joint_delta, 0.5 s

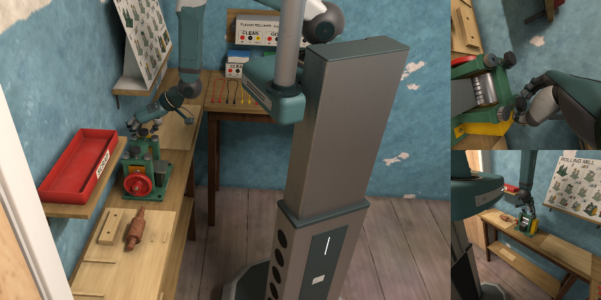R joints -64 58 120 -49 -34, 297 463 189, 44 13 -89, -1 99 14, 40, tips 15 19 124, 24 74 125, 7 75 125. Torso joints 936. Base. Camera -802 640 890, 75 -32 -58, -38 -93 2

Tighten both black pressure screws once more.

R500500500500500487t500506500i500491500m500493500 B500500500
